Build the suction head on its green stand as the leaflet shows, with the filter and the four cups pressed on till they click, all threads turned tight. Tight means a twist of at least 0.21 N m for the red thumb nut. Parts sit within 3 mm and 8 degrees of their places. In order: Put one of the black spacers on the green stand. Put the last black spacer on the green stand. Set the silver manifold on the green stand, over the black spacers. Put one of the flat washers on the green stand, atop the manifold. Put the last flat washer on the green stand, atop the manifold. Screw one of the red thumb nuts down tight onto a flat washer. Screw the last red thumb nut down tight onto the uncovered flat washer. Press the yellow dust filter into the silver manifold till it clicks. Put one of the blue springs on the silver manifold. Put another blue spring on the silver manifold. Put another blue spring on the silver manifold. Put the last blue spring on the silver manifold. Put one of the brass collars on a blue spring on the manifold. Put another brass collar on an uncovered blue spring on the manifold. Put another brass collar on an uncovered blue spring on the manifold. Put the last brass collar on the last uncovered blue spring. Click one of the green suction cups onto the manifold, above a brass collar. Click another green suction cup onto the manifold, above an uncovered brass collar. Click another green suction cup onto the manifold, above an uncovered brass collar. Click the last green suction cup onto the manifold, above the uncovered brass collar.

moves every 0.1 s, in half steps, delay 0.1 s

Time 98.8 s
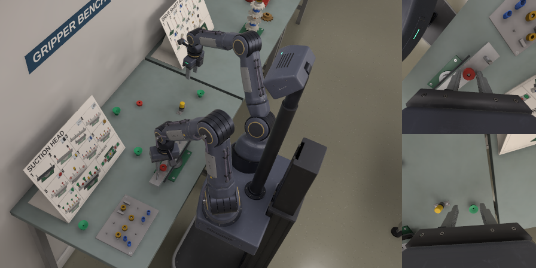C551 R528861634500600500557500582051e574765582 L501868500500600500404500471031e538752462

hold
hold
L502500498500516500500
L502500498500558500500
L502500498500594500500
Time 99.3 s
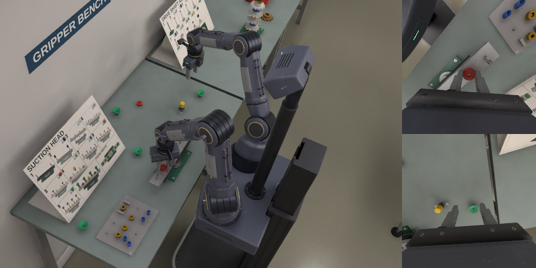C551 R528861634500600500557500582051e574765582 L501868500500600500403500476028e538752461

L502500498500606500500
L502500498500606500500
L502500498500606500500
L502500498500608498500
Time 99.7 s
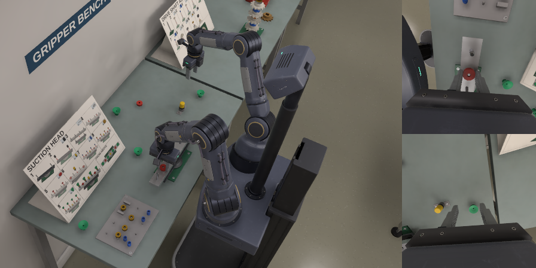C551 R528861634500600500557500582051e574765582 L501868500500600500418500558028e532753455

L500500498500608498500
L500500498500608500500
L500500498500610500500
L500498498500606500500
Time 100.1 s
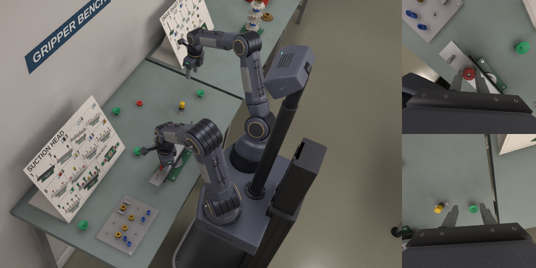C551 R528861634500600500557500582051e574765582 L501868500500600500488500599028e528754451

L500498498500606500500
L500498498500608500500
L500498498500608500500
L500498498500608500500
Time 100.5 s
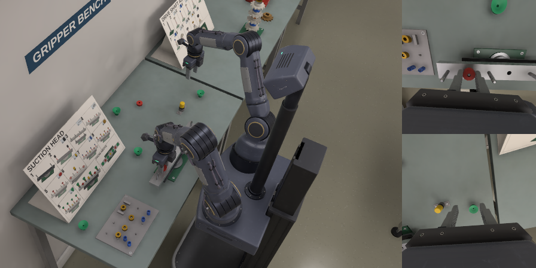C551 R528861634500600500557500582051e574765582 L501868500500600500556500583028e525755449

L500498498500608500500
L500498498500606500500
L500498498500606500500
L502498498500606500500
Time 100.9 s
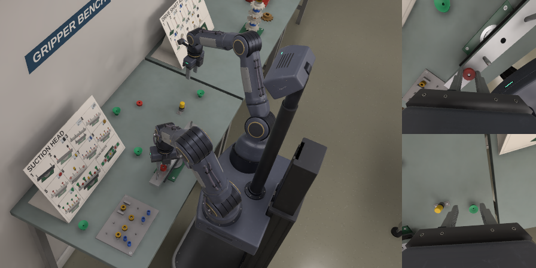C551 R528861634500600500557500582051e574765582 L501868500500600500600500505028e521757445

L502498500500606500500
L502498500500608500500
L502498498500608500500
L502498498500608500500
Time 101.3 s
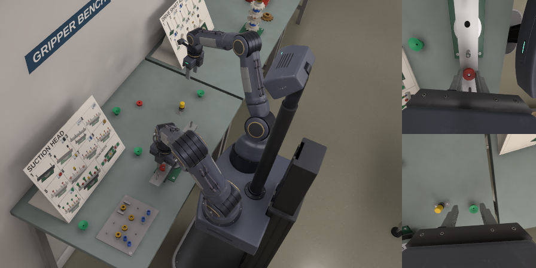C551 R527861634500600500557500582051e574765582 L501868500500600500579500438028e518758443

L502498498500608500500
L502498498500608500500
L502498498500606500500
L502498498500608500500
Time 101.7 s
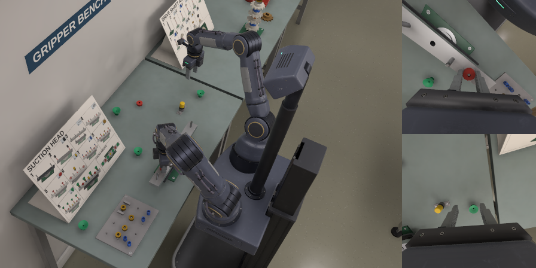C551 R527861634500600500557500582051e574765582 L501868500500600500508500400028e515760441

L502498498500606500500
L502498498500592500500
L502498498500550500500
hold
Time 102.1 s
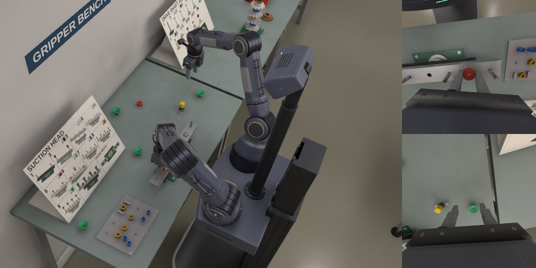C551 R527861634500600500557500582051e574765582 L501868500500600500433500426028e511762438

L502498498500502500500
hold
hold
L502498498500500500510
L502498498500500500508
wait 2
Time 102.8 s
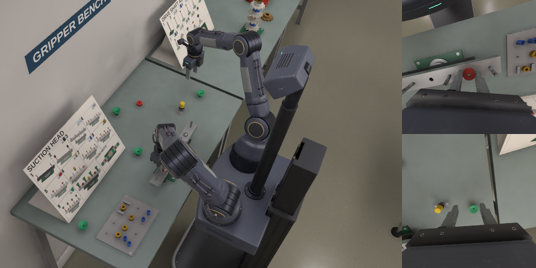C551 R527861634500600500557500582051e574765582 L501868500500600500431500427028e511762438

hold
hold
L502498498500482500500
L502498498500442500500
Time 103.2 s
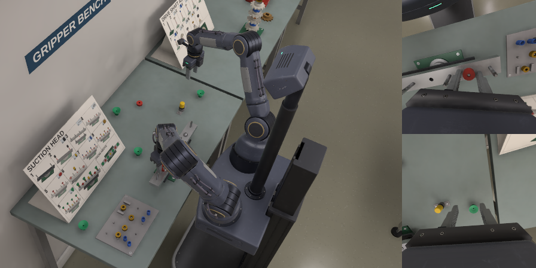C551 R527861634500600500557500582051e574765582 L501868500500600500433500426036e512762438

L502498500500408500500
L502500500500396500500
L500500498500396500500
L500498498500396500500
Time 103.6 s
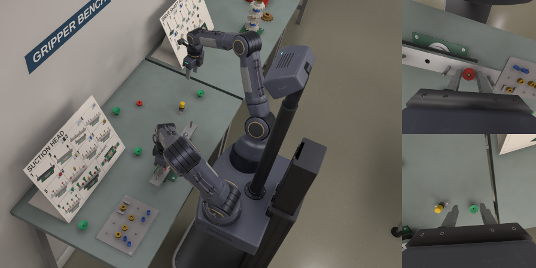C551 R528861634500600500557500582051e574765582 L501868500500600500484500401036e514760440

L502498498500394500500
L502498498500394500500
L502500498500394500500
L502500500500396500500
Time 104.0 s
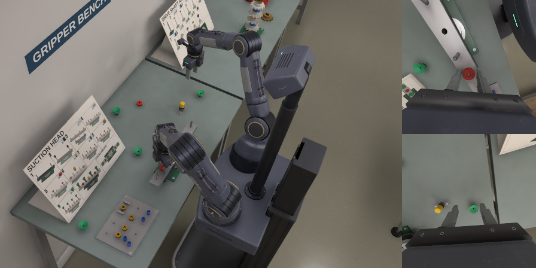C551 R527861634500600500557500582051e574765582 L501868500500600500560500420036e517758442

L502498500500396500500
L502498498500394500500
L500500498500394500500
L502500498500396500500
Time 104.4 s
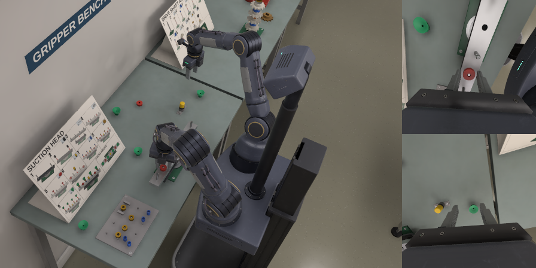C551 R527861634500600500557500582051e574765582 L501868500500600500599500488036e521757445

L502498498500396500500
L502498498500394500500
L500498498500394500500
L502500500500396500500
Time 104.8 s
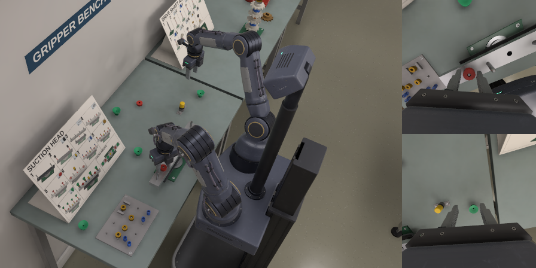C551 R528861634500600500557500582051e574765582 L501868500500600500571500570036e524755448

L502500500500394500500e520494521
L502498498500396500500
L502498498500414500500
L502500498500452500500
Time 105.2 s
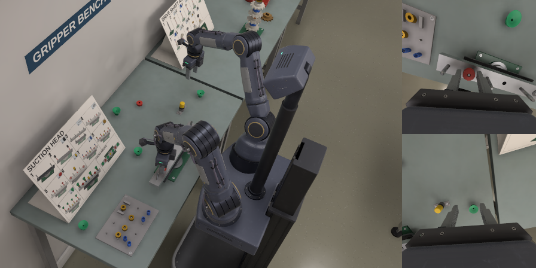C551 R528861634500600500557500582051e574765582 L501868500500600500500500600036e528754452

hold
hold
L502498498500502500483
hold
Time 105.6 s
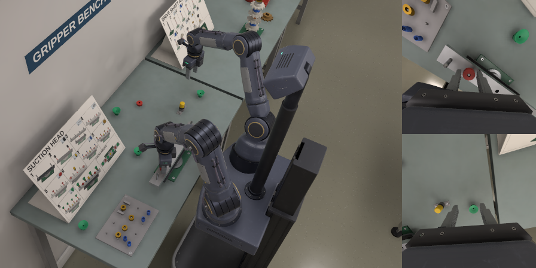C551 R527861634500600500557500582051e574765582 L501868500500600500488500599036e529754452

hold
hold
hold
hold
hold
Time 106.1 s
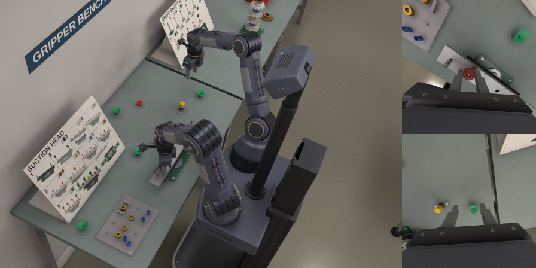C551 R528861634500600500557500582051e574765582 L501868500500600500488500599028e529754452

hold
L500500498500502500500
L500500498500518500500
L500500498500538500500
L500500498500550500500
L500500498500554502500
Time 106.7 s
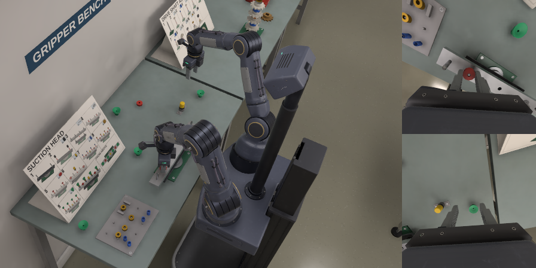C551 R528861634500600500557500582051e574765582 L501868500500600500502500600028e528754452

L500500498502554502500
L500500498502552500500
L502500498500552500500
L502500498500552500500
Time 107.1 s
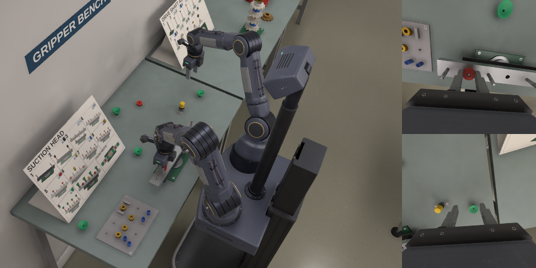C551 R528861634500600500557500582051e574765582 L501868500500600500542500591028e526754450

L502500498500552500500
L502500498500552500500
L502498498500552500500
L500498498500552500500
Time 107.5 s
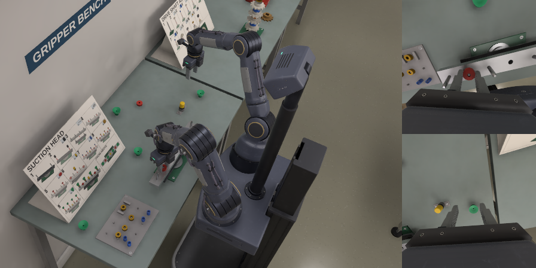C551 R527861634500600500557500582051e574765582 L501868500500600500574500567028e524755448

L502498498500552500500
L502498498500552500500
L502498498500552500500
L502498498500552500500
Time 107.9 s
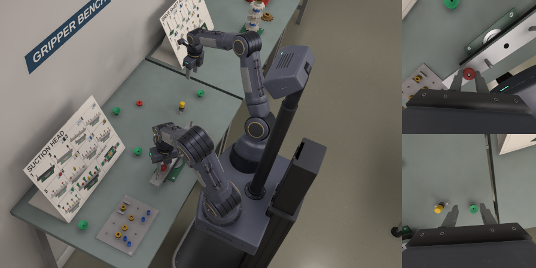C551 R527861634500600500557500582051e574765582 L501868500500600500594500533028e523756447

L502498498500550500500
L502498498500552500500
L502498498500552500500
L502498498500552500500
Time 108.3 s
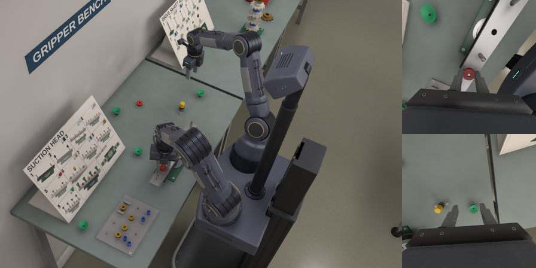C551 R527861634500600500557500582051e574765582 L501868500500600500600500494028e521756446

L502498498500552500500
L502498498500552500500
L502498498500552500500
L502498498500552500500
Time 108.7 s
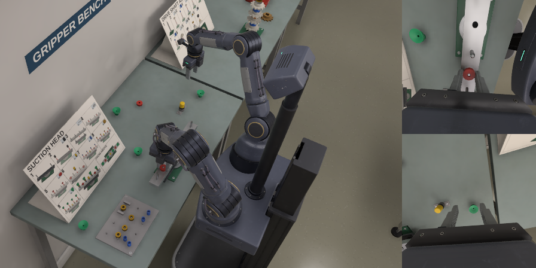C551 R527861634500600500557500582051e574765582 L501868500500600500587500451028e519757444

L502498498500552500500
L502498498500552500500
L502498498500542500500
L502498498500530500500
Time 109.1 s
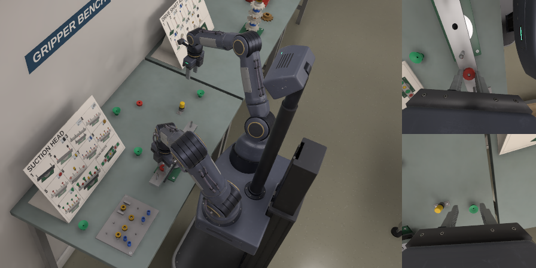C551 R527861634500600500557500582051e574765582 L501868500500600500566500425028e518758443

L502498498500494500500
hold
hold
hold
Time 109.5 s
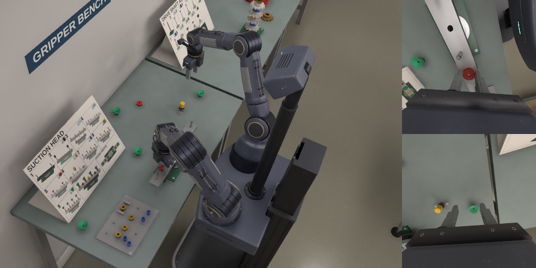C551 R528861634500600500557500582051e574765582 L501868500500600500563500422027e518758443

hold
R502498498500500500493 L502500498500500500510
hold
hold
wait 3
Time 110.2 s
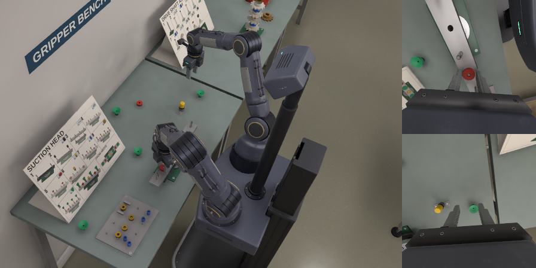C551 R528861634500600500557500582044e574765582 L501868500500600500563500422037e518758443

R495500497 L502496500
R475504486 L502486498500496500500
R451510474500498500500 L500478498500492500500
R429516464500496500500 L499482494500480500500
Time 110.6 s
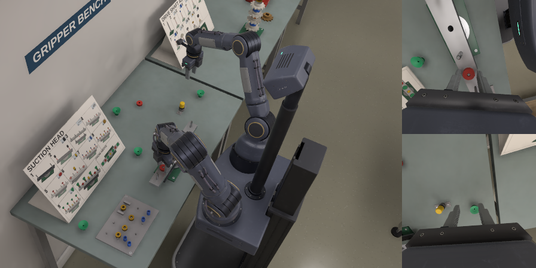C551 R524862632500600500557500582044e570767582 L501866500500600500564500423037e519758442

R416520460 L498490488500470500500
R407522456 L495494483500466500500
R406524454500498502500 L492494475500464500500
R409524455 L488494470500464500500
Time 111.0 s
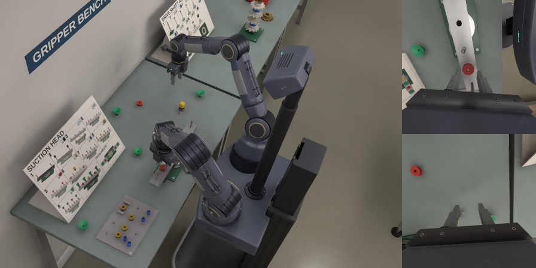C551 R507866625500600500556500583044e561771581 L500864498500600500578500437037e521757440

R411524457502498500500 L487494464500464500500
R409526457 L484494458500462500500
R407528456500498502500 L481496453500462500500
R409530457 L481496449500462500500
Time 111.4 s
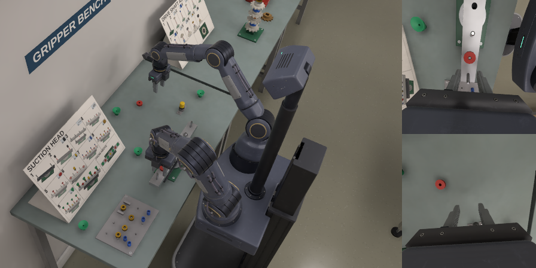C551 R487872615501600500555499584044e547780578 L497863490500600500592500461037e525756436

R420530461500498502500 L480496447500464500500
R439528468 L478496445500464502500
R460524481500498502500 L477496441500464502500
R482514491 L477496437500462500500
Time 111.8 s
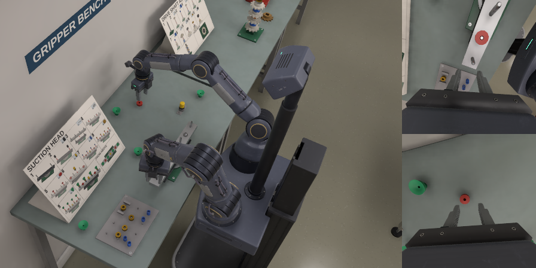C551 R469879607500600500554500584044e535792575 L492863479500600500599500488037e530755430

R498502498 L477496439498464500500
L475496437498464500500
L474496435500464500500
L474498435500464500500
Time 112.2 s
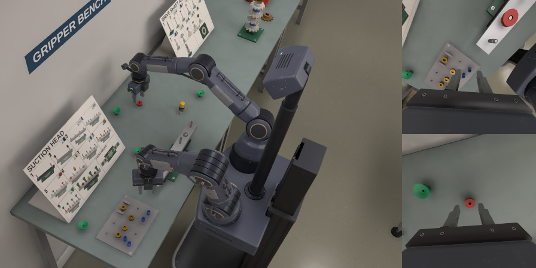C551 R466881606500600500553500585044e533794574 L486862465500600500599500517037e534755426

L475498437500464500500
L475496439498464500500
L477498439498464500500
L477498441500464500500
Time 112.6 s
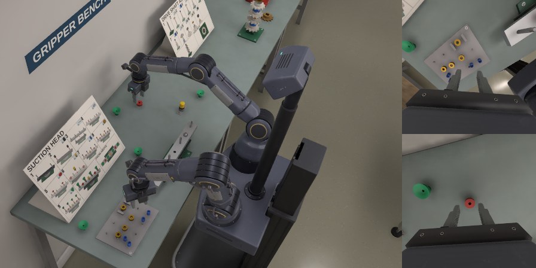C551 R466881606499600500553500585044e533794574 L479862449500600500588500547037e536755424

L478498445500464500500
L480498447498462500500
L481498451498462502500
L484498456500464502500
